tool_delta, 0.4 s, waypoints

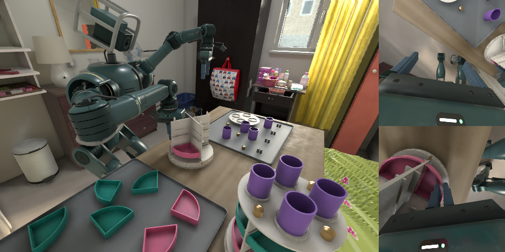R -63 371 619, 8 100 -3, -94 9 32, 8. L 90 173 958, 0 100 0, -27 0 -96, 110. Base. Camera 1240, 1 46 89, 100 -2 0

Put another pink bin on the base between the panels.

R529517438500500500514 L500501501500501498499 B500500500
